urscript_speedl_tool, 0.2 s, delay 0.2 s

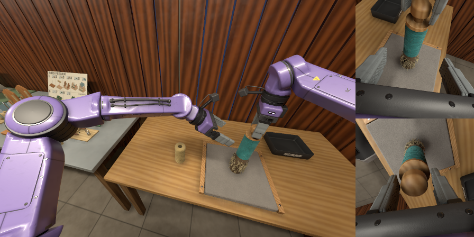R 301 311 336, 0 100 0, 42 0 91, 56. L 184 326 337, 84 54 -3, -3 0 -100, 94. Base. Camera 624, 0 61 79, 100 0 0

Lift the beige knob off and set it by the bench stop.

speedl(in_tool([0.000, 0.000, 0.004, 0.00, 0.01, 2.09]), a=5) # right
rq_move(102) # right
speedl(in_tool([0.000, 0.000, 0.000, 0.00, 0.00, 0.00]), a=5) # left
rq_move(0) # left
set_base([0.000, 0.000, 0.00])
